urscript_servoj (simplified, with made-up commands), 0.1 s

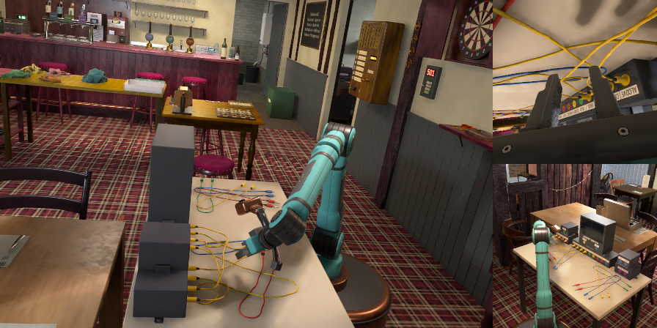R joints -48 18 92 -39 89 120, 635 435 75, 30 -61 -74, 90 44 0, 31. Camera 1056 1527 767, -32 -89 -32, -95 30 12
servoj([-0.8434, 0.3180, 1.6051, -0.6782, 1.5503, 2.0899])
rq_move(183)

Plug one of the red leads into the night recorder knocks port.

servoj([-0.8303, 0.2820, 1.6518, -0.5630, 1.6532, 2.2695])
